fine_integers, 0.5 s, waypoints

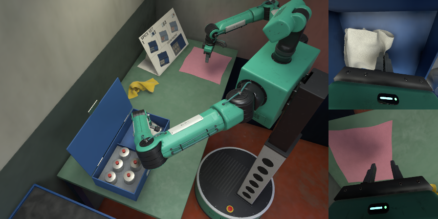R 529 -236 998, -1 0 -100, -34 94 0, 42. L 480 423 876, 2 -10 -99, -17 98 -11, 3. Base. Camera -140 946 2135, 42 -46 -78, -75 -66 -1
52927,-23569,99850,5411,-30878,55,4153,48026,42272,87622,-2641,31146,-1637,261,0,0,0

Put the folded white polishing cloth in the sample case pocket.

52938,-23566,99852,5411,-30883,34,4153,47677,44247,88150,-3839,30907,-1682,123,-1,1,3
